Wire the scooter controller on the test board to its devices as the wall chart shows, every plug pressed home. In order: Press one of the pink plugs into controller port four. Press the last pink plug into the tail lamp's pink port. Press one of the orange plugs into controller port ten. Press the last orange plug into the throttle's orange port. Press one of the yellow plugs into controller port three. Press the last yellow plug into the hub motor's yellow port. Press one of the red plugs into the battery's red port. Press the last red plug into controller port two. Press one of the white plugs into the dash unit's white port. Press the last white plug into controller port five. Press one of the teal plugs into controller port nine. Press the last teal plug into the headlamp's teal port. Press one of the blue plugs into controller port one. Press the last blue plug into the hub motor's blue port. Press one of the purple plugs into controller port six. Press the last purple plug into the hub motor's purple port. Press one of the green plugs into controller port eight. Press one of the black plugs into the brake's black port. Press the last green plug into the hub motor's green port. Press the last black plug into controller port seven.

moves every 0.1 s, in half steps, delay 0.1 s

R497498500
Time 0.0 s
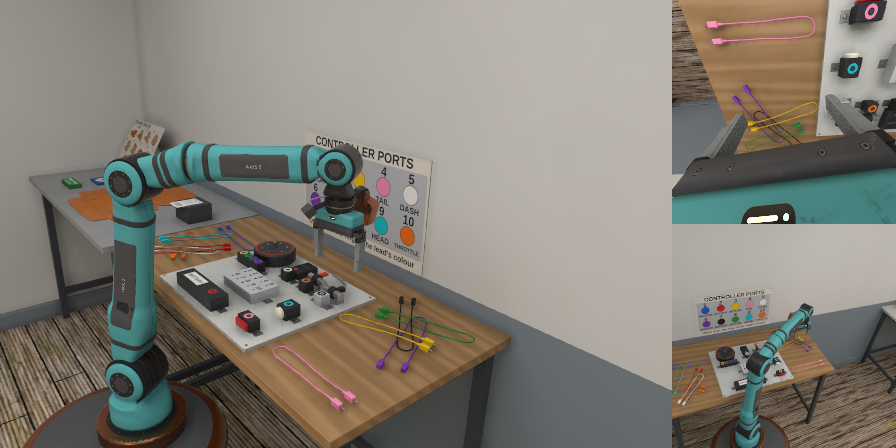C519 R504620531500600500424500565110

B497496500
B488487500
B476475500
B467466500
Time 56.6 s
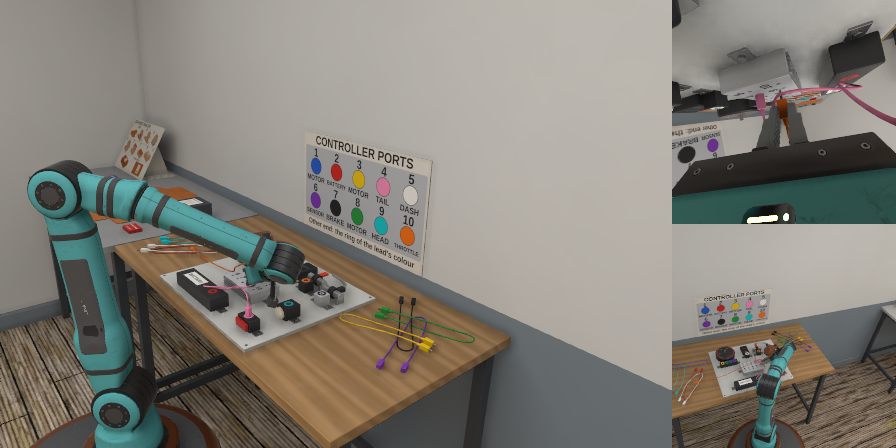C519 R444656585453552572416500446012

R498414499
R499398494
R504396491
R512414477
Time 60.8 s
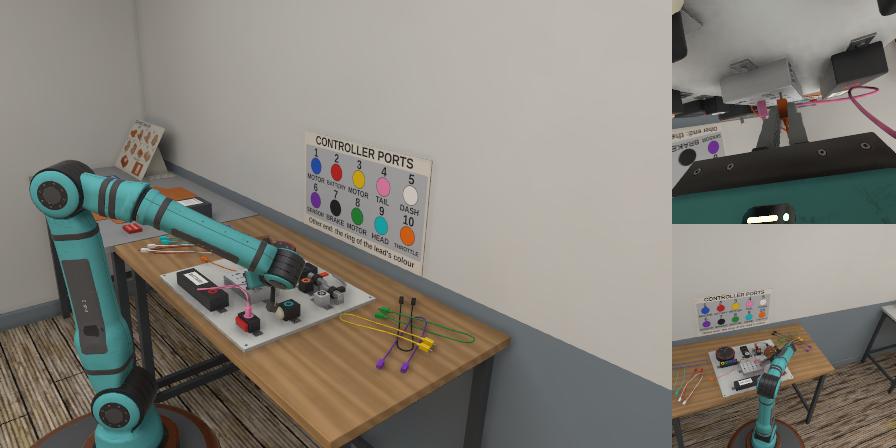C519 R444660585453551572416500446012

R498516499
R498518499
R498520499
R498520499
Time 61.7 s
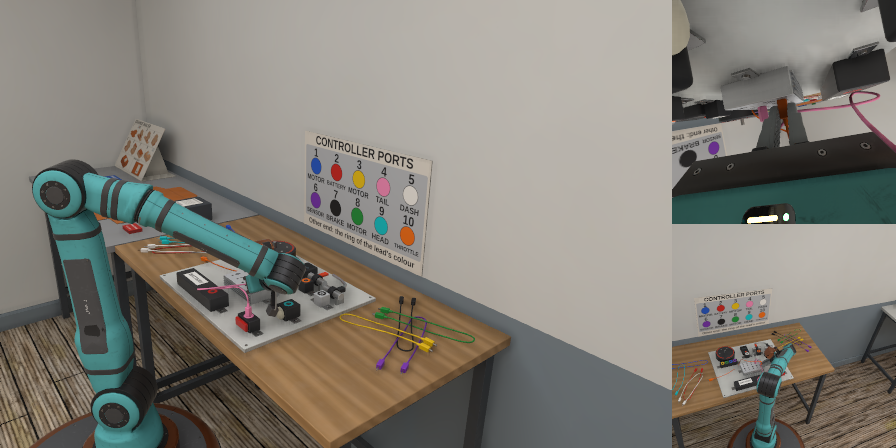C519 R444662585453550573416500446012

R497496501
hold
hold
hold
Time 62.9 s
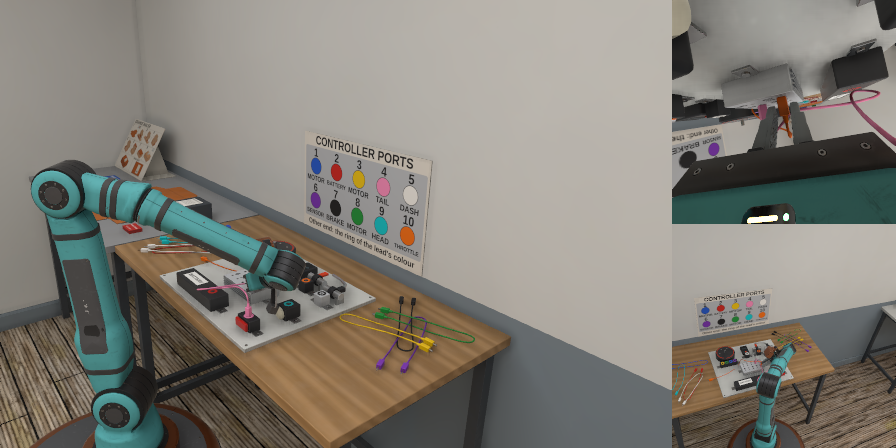C519 R444661585453552572416500446019

R513412473495498497500
R515382469490498493500
R510358478485496490500
R500346493481494485500
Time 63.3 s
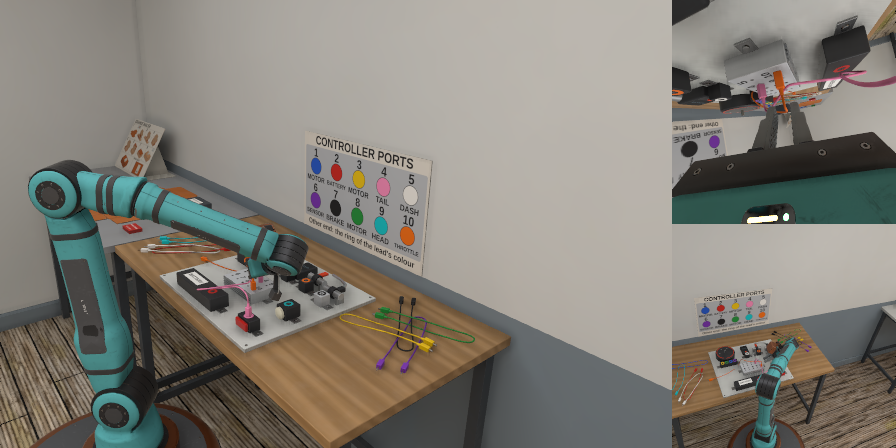C519 R447648581454555570416500445019

R482350519478494483500
R462368549478492483500
R440398580480492486500
R422430609485492490500
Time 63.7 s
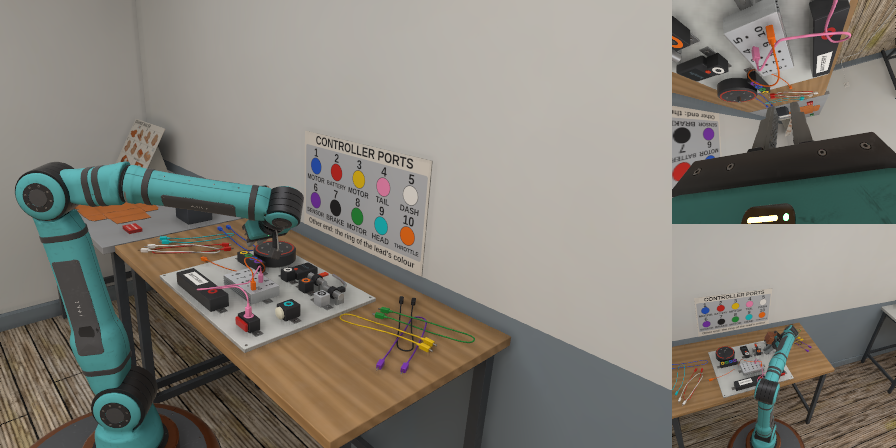C519 R445627584457566561418500442019

R408460628490494493500
R399478642498494496500
R394490648503494500500
R394496650506494502500
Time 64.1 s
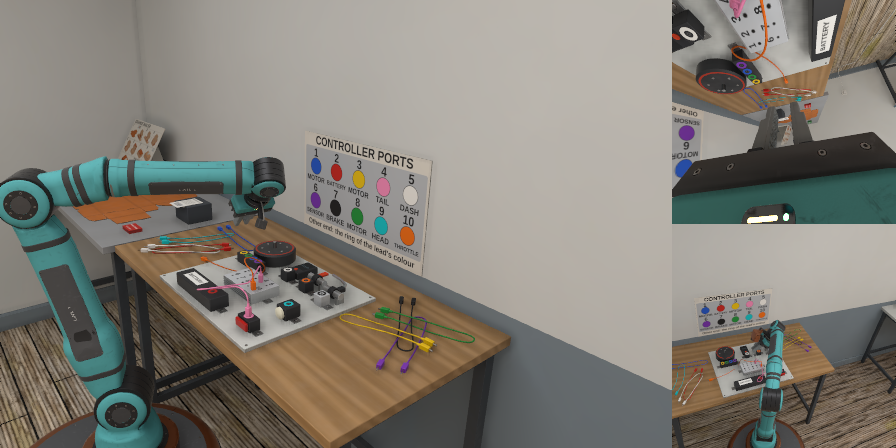C519 R430620605457571555421500439019

R395508646505492504500
R400524640506492505500
R410552625506492505500
R422582607507494504500
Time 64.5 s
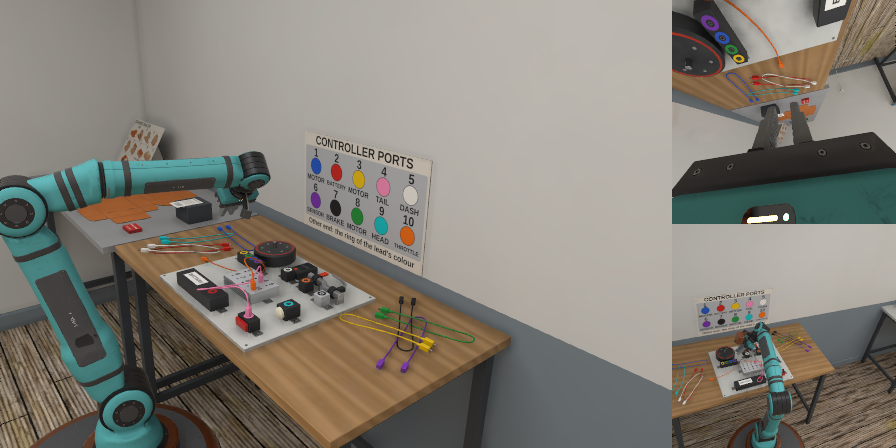C519 R416622625454570555423499436019

R435612589507494504500
R447638573507494504500
R455648561505494504500
R459646552504494504500
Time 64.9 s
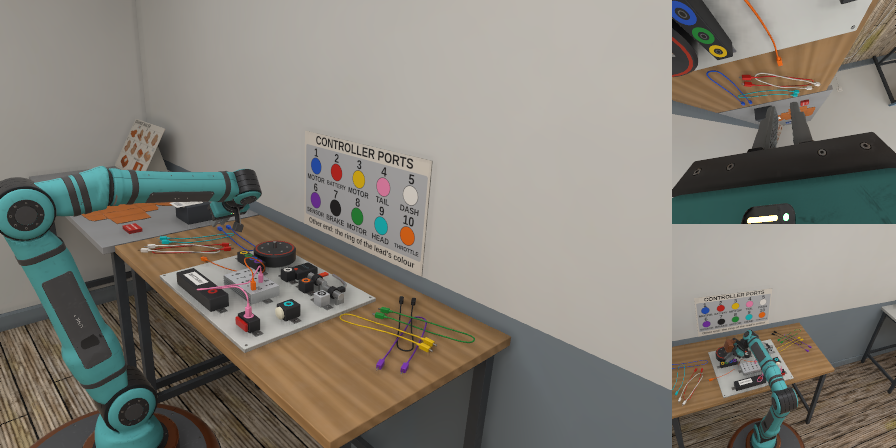C519 R407638639451567555426500433019

R461630546
R466610540
R470588532
R472566526
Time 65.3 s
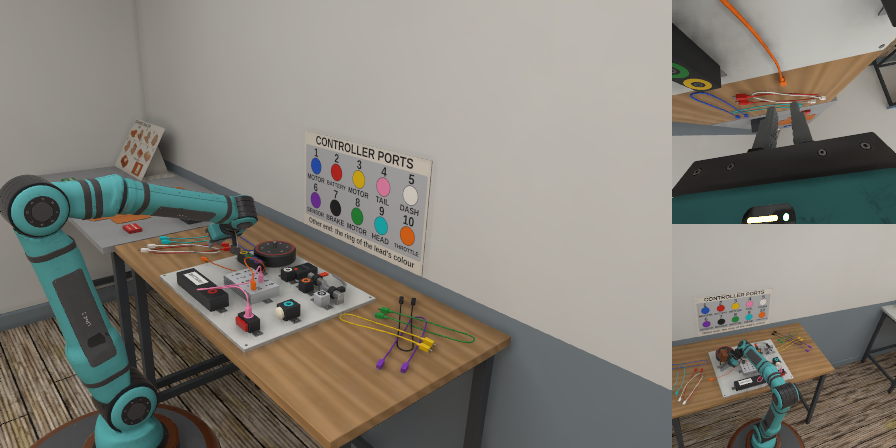C519 R402658646448566555427500431019

R477548522
R481534518
R486522512
R490514507
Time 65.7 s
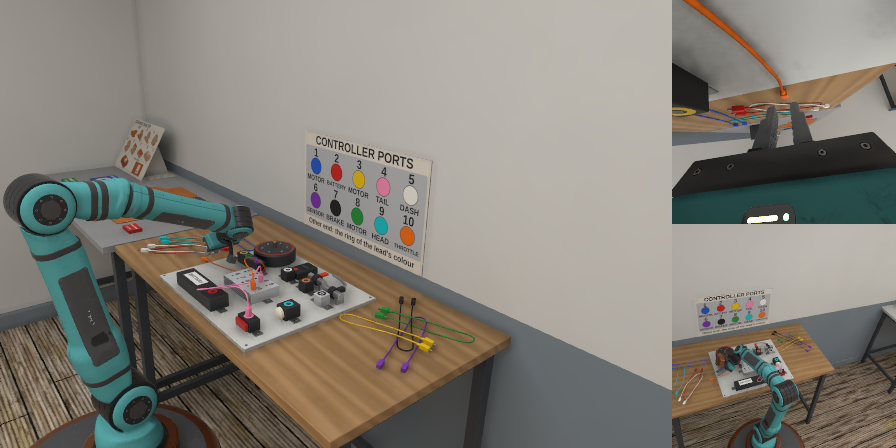C519 R398665649448566555427500432019

hold
R496504502
hold
hold
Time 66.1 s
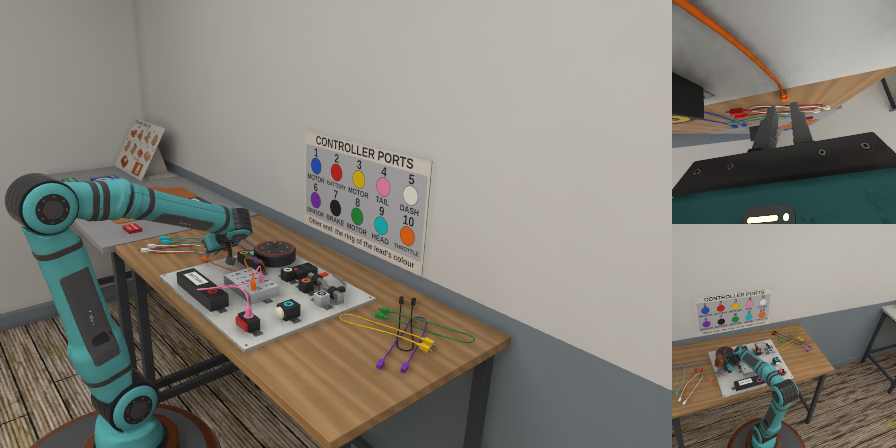C519 R397667650448566555427500432019

hold
R493502504497500497508
R485508513493500493500
R474520525488502489500
R467528532488502486500
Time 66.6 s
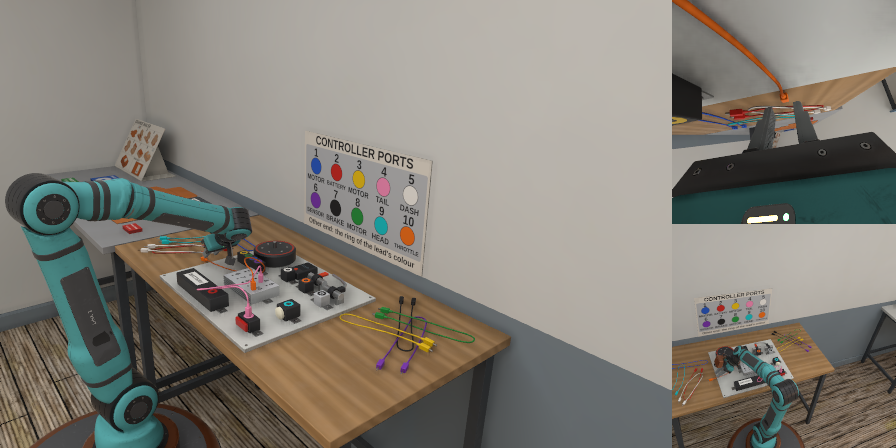C519 R397668651449567554427500432027

R467532532491502489500
R473532526
R480526519
R486518512
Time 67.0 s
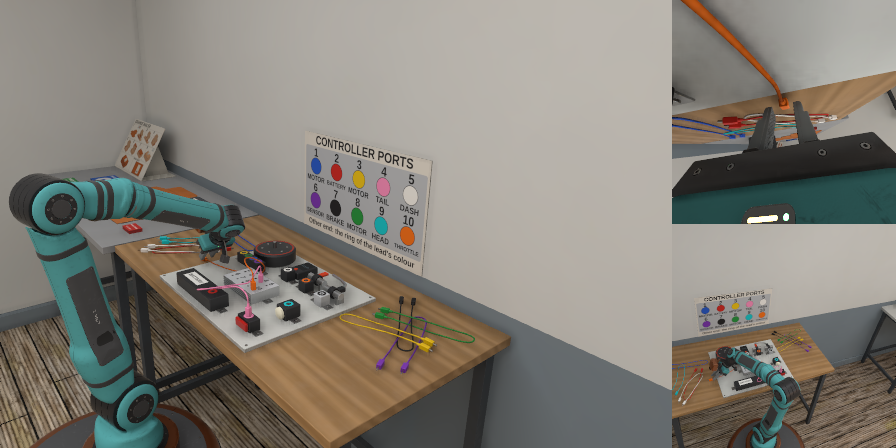C519 R392672656454573551426500432027

R492510506
hold
hold
hold
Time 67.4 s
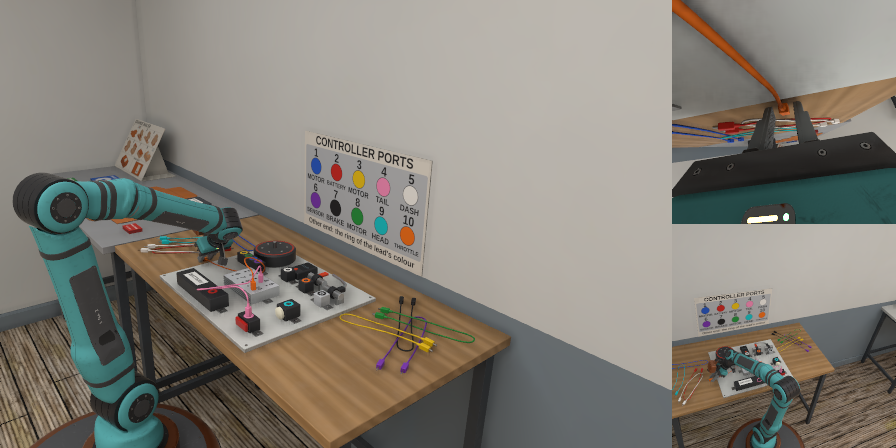C519 R390675657454573550426500432027

hold
R499498499500500500473
hold
hold
hold
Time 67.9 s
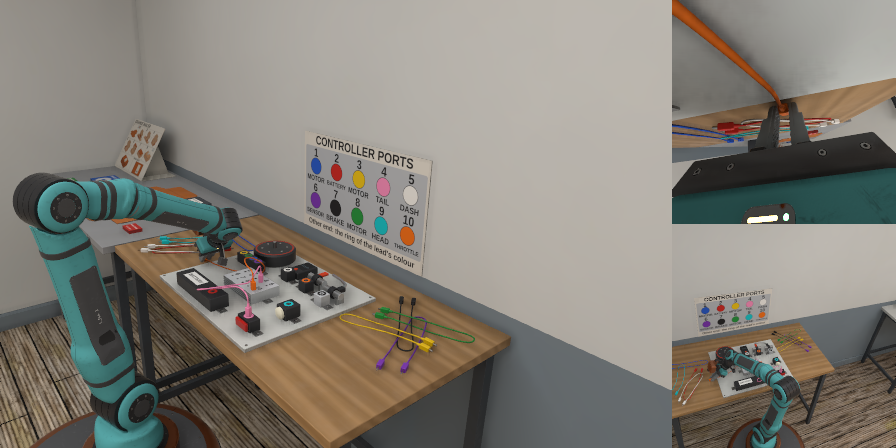C519 R390675658454573550426500432012

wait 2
R500488500
R501476499499502499500
R507452495493506493500
R514428488487510488500
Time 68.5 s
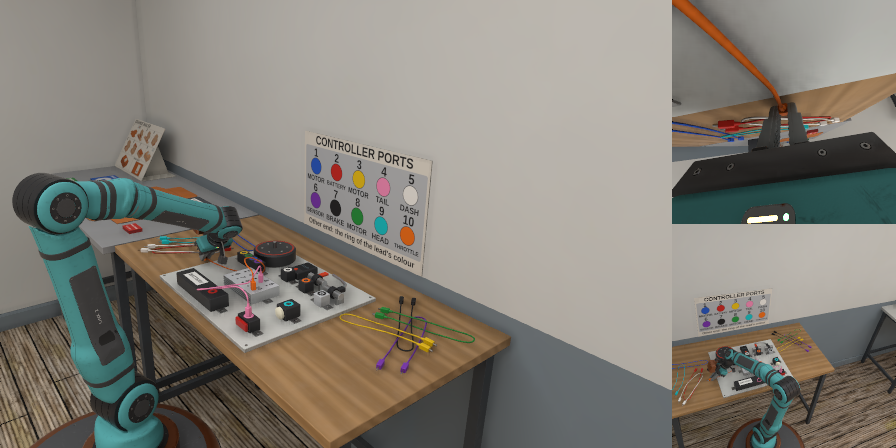C519 R391673658455574550426500433012

R525398482476512481500
R535372475469514475500
R547352469462514470500
R555340465458514466500
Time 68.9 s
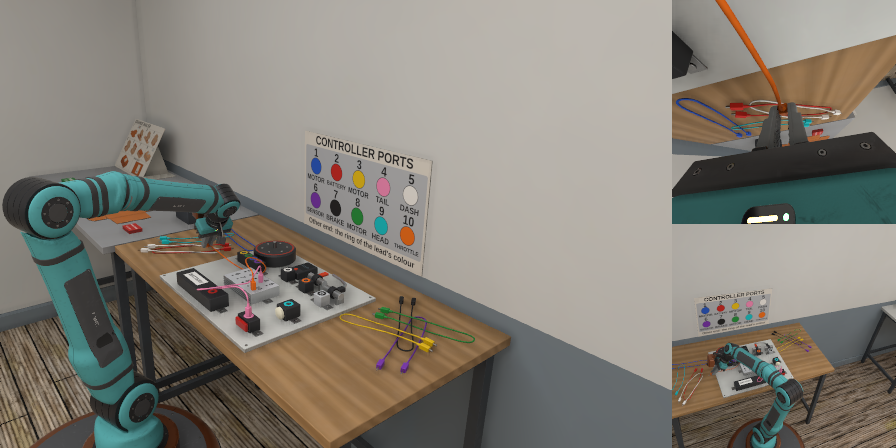C519 R394659655464583543422500437012

R562338460458514466500
R571344454459516468500
R586364444462520474500
R601390434468524480500
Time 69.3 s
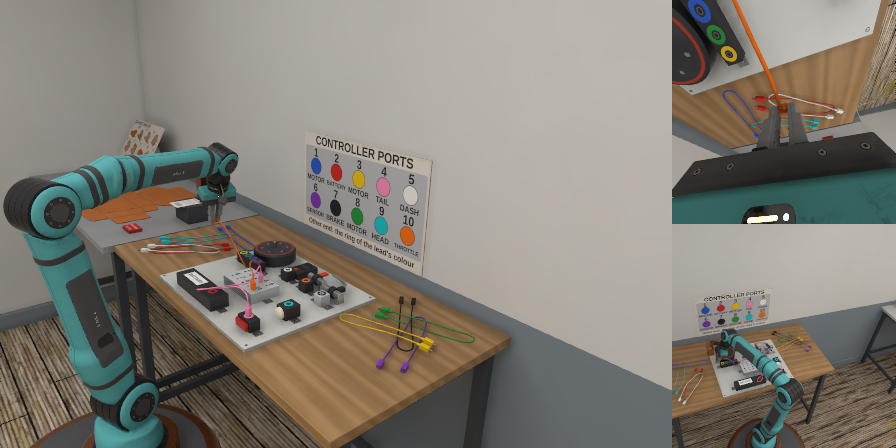C519 R404635649482595527418500443012

R622426423471530483500
R637456414472536485500
R649478406469542486500
R654490402464548486500
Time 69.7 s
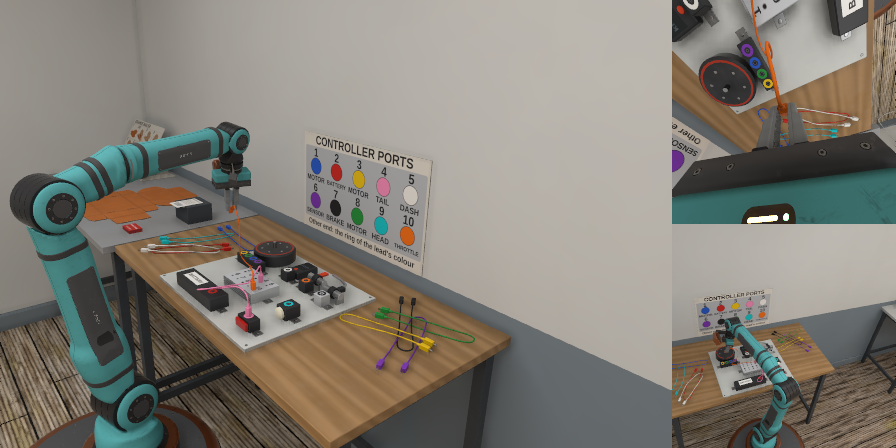C519 R422624639493599514410500456012

R657496400462546487500
R658498399462542488500
R659500398463532491500
R657504399465524491500
